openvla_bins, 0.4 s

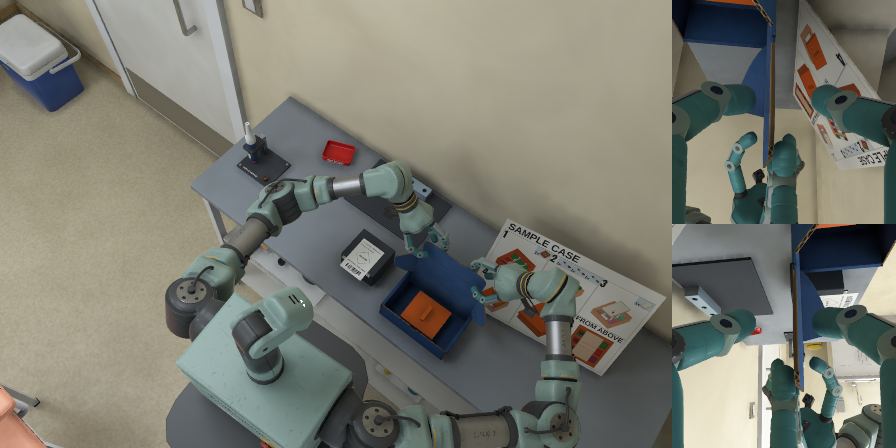R 362 136 1392, -46 -1 89, -88 11 -45, 43, tips 0 -29 147, 26 14 147, -26 14 147. L 254 57 1435, 51 69 51, 14 -66 74, 42, tips 0 29 147, 25 -15 147, -25 -14 146. Base. Camera 1533, 1 -49 -87

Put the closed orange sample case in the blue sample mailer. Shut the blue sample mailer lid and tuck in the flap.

121 133 126 167 133 71 76 128 128 128 128 128 128 128 128 128 126 135 124 168 180 157 75 128 128 128 128 128 128 128 128 128 128 128 128
